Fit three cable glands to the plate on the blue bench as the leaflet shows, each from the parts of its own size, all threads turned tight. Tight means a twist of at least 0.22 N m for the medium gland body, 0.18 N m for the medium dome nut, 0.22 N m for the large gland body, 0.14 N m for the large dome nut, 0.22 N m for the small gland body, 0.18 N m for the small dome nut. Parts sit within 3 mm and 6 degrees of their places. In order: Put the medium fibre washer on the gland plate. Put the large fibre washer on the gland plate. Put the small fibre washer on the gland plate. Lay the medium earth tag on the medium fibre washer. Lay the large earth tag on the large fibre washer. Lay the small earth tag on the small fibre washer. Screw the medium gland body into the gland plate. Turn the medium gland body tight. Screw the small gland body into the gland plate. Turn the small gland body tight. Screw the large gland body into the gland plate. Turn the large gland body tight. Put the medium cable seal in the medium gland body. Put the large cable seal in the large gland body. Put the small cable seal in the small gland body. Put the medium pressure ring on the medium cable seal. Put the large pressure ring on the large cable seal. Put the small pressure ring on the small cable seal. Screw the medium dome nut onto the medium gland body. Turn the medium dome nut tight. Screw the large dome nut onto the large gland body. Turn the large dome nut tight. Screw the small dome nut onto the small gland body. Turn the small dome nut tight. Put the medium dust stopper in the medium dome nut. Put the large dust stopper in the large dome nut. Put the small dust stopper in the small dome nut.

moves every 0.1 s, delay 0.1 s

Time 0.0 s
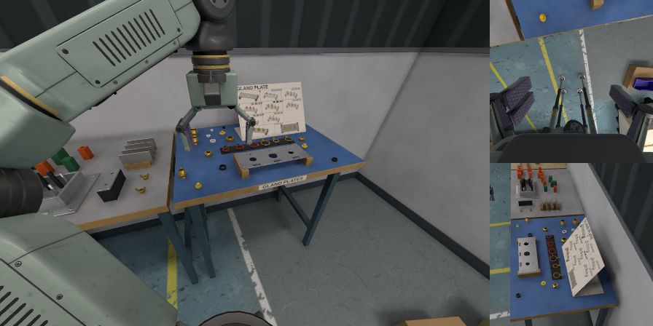C536 R484547332500600500599500513120e430529274

hold
B503499501
B511496504
B522492507
B534487511
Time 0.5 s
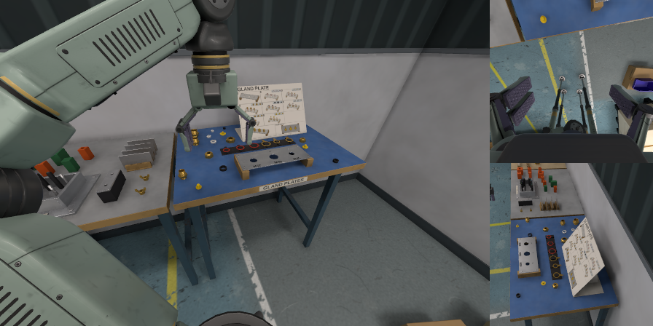C536 R484547332500600500599500513120e430529275

B544483514
B552481517
B558479519
B561478520
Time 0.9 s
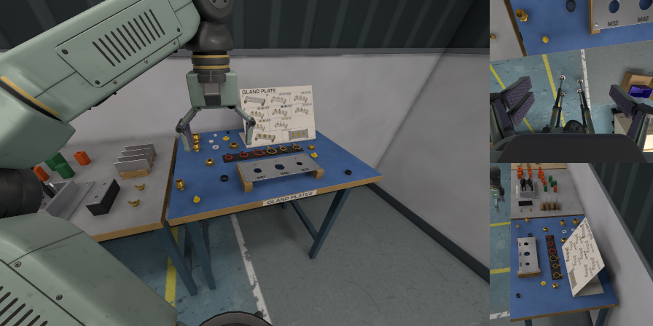C536 R484547332500600500599500513120e430529274

B564477521
B565476521
B562477520
B557479519
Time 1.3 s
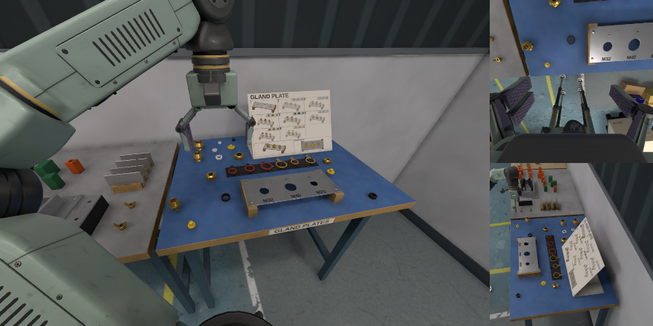C536 R484547332500600500599500513120e430529274

B551482517
B544484515
B533488511
B523491508
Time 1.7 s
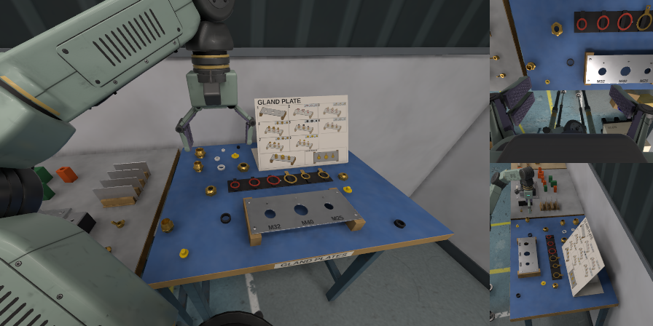C536 R484547332500600500599500513120e430529274

B512495504
hold
hold
hold
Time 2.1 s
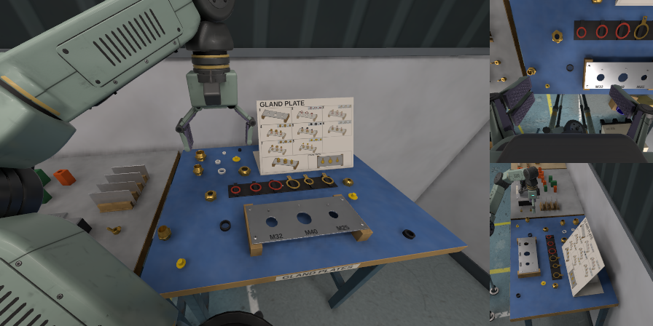C536 R484547332500600500599500513120e430529275

hold
hold
hold
R501502501500500500460
R508514509500500500460
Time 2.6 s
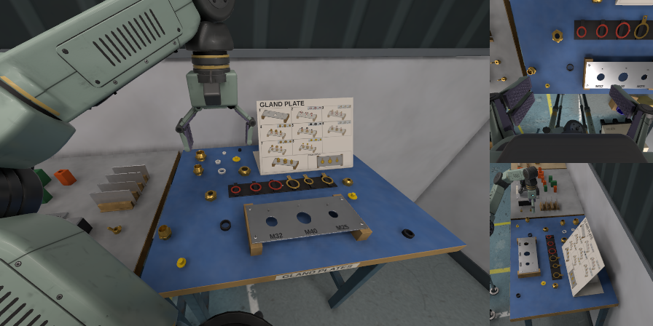C536 R484547332500600500599500513119e430529275

R515527519500500500460
R520535525500500500460
R522538527500500500460
R523540527500500500460e505520534
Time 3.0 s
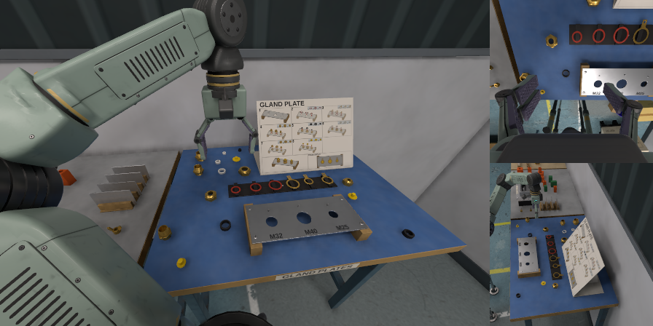C536 R491558340500600499599500513095e432532283

R523540528501500500466e506523535
R524541529
R524540528
R522540526
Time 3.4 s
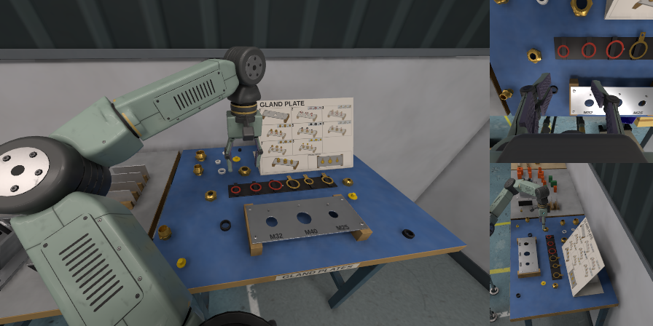C536 R500575351499600499599501513059e435540297

R521540525
R517537521
R511529514
R505518507
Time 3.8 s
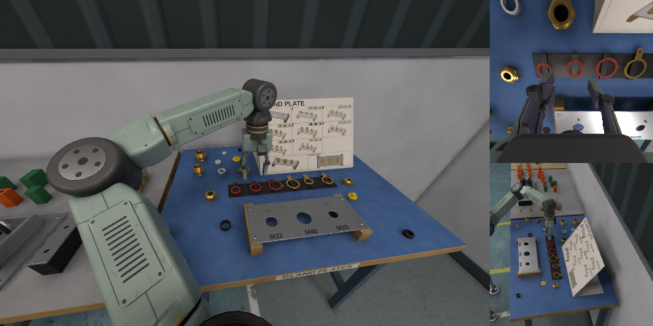C536 R508591361499600499599501513057e439547306

R502506502
hold
R500499500
hold
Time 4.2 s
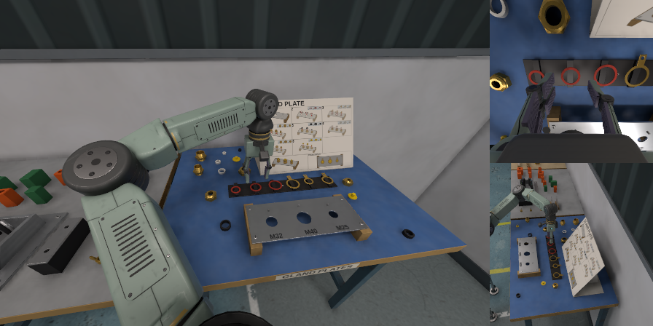C536 R509594362499600500599500513057e440548306

hold
R499512499500500499500
R499524498
R499525498
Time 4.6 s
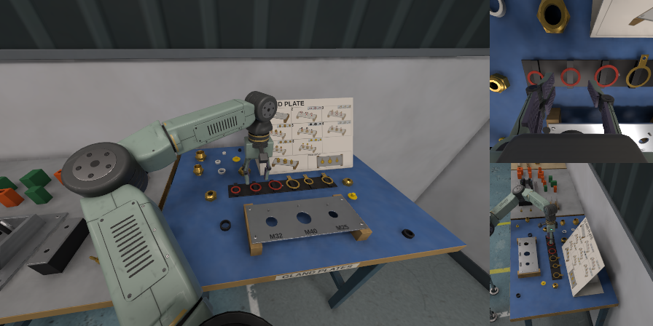C536 R509599361500600500599500513057e438550306

R500516499
R500510500
R499508500
R500505500
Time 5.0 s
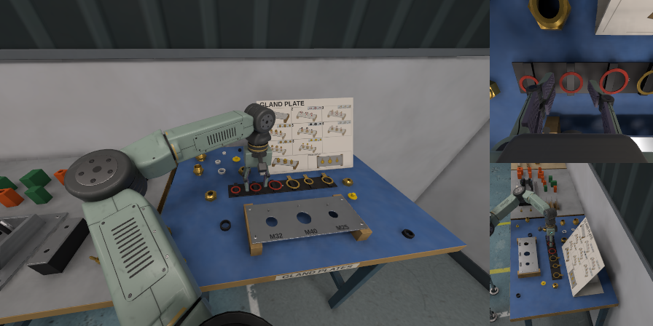C536 R509604361500600500599500513057e437553307

R500502500
hold
hold
R500500500500500500481
hold
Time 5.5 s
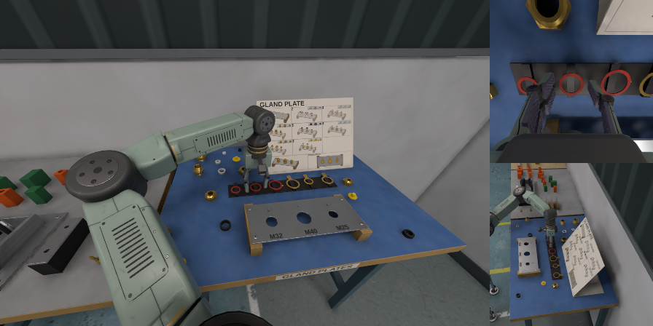C536 R509605361500600500599500513057e437553307

hold
hold
hold
hold
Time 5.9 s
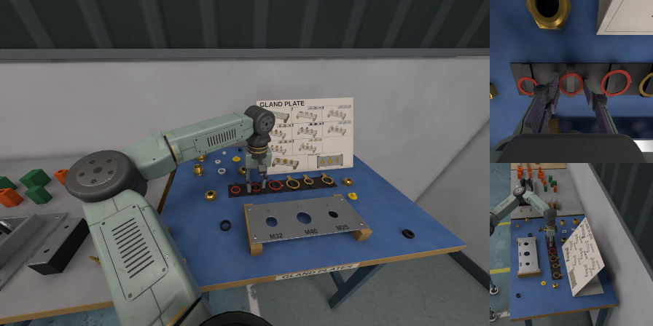C536 R509605361500600500599500513041e437553307

R500495500500500500495
R500487500
R501480493e502487495
R504478480
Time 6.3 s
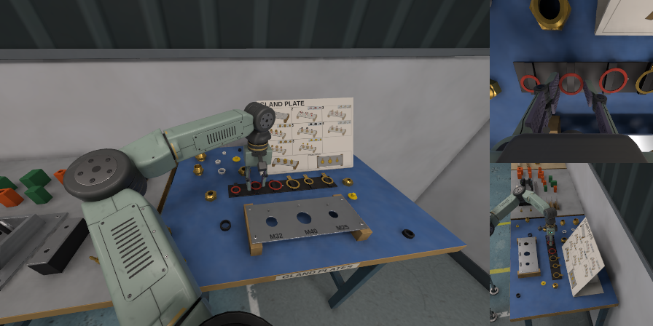C536 R509600360500600500599499513041e437550306

R507480467
R508485458
R509489453
R510490451e491504492
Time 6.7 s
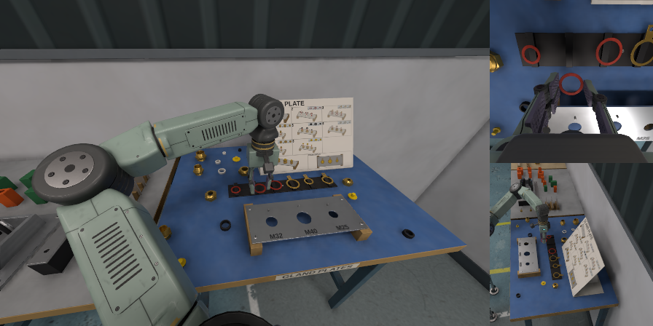C536 R512593344500600501599500513041e434545299

R510491451e493506496
R509494453
R509497456
R508503465
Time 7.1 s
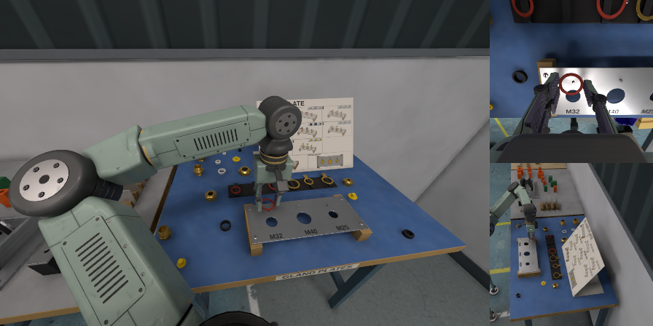C536 R516591325500600501599500513041e432546296

R505505477
R502504490
R500501497499499500500
R500500500
